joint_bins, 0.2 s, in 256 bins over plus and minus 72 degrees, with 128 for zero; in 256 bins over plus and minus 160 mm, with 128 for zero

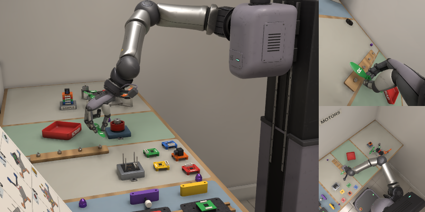R joints 100 28 59 99 -128 -57 92, 553 -27 73, 0 0 -100, 100 -4 0, 8, tips 13 28 104, 20 48 105, 6 49 105, -8 34 52. Torso joints 799. Base. Camera 725 1150 523, -28 -91 -31, -96 30 -1

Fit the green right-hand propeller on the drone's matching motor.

135 142 127 135 132 128 120 0 127 126 128 129 129 129 128 128 128 128 128 127 128 128 128 128
